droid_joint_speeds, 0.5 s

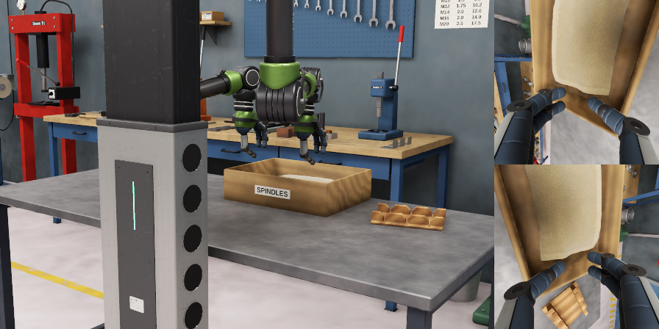R joints -21 -5 108 2 -109 21, 467 -99 167, 54 0 -84, 84 1 54, 33, tips 0 -26 146, 12 24 147, -12 24 147. L joints -18 -6 109 3 -109 19, 466 116 167, 55 0 -84, -84 -1 -55, 32, tips 0 25 145, 12 -24 147, -12 -24 147. Torso joints 839. Base. Camera -1134 -1025 458, 79 58 -17, 59 -80 0

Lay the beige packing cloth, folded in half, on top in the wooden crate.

[0.01, -0.14, 0.15, -0.01, 0.03, -0.01, 0.31, 0.000, -0.057, 0.000, 0.000, 0.058, 0.000, 0.000, 0.060, 0.000, 0.00, -0.13, 0.15, -0.02, 0.02, -0.01, 0.31, 0.000, 0.058, 0.000, 0.000, -0.058, 0.000, 0.000, -0.058, 0.000, 0.000, 0.000, 0.000, 0.000]
